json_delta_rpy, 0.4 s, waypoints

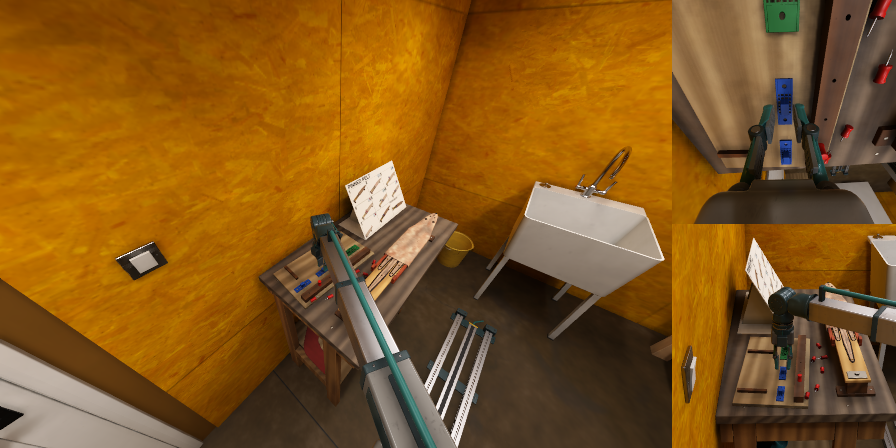R 477 692 50, 0 0 -100, -8 -100 0, 24. Base. Camera 20 226 788, 60 51 -62, 65 -76 0

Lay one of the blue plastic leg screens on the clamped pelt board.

{"arm": {"position": {"x": -0.4, "y": -0.3, "z": -17.4}, "rotation": {"roll": 0.0, "pitch": 0.0, "yaw": -0.6}}}
